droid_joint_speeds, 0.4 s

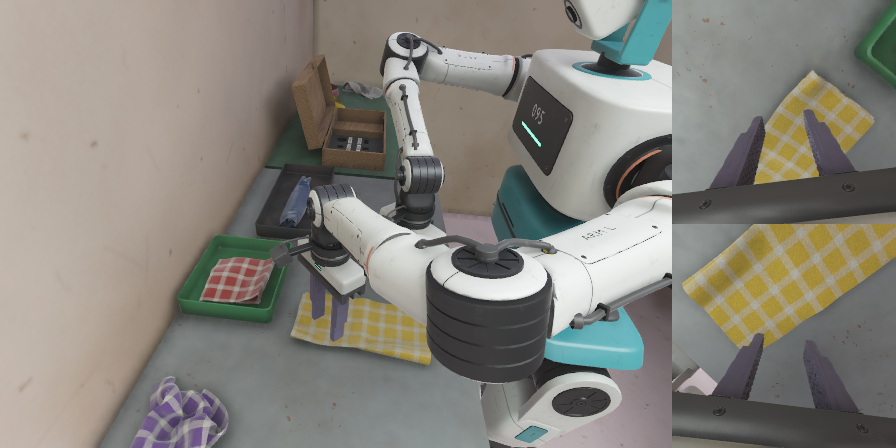R joints 98 1 -113 106 92 -66 60, 317 43 65, 0 0 -100, 68 -73 0, 50. L joints 90 37 -106 101 -93 74 107, 454 163 65, 0 0 -100, 69 -73 0, 49. Torso joints 389. Base. Camera 408 623 624, 7 -81 -58, -99 -12 4

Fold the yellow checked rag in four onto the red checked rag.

[-0.01, 0.06, 0.00, -0.19, 0.09, -0.01, -0.97, 0.61, 0.02, 0.15, -0.02, 0.30, -0.07, 0.02, 0.83, 0.62, 0.000, 0.000, 0.000, 0.000]
